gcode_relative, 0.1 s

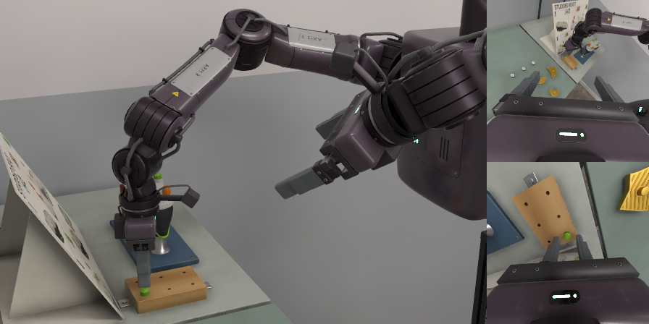R 600 -146 65, 0 -1 -100, 24 97 -1, 32. L 457 205 376, 36 -76 -55, -72 -60 36, 110. Base. Camera 808 945 656, -32 -89 -33, -94 34 -1

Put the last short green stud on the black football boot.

T1 G91 G1 X-0.1 Y0.1 Z0.0 A-0.6 B-0.3 C0.7 S32.5
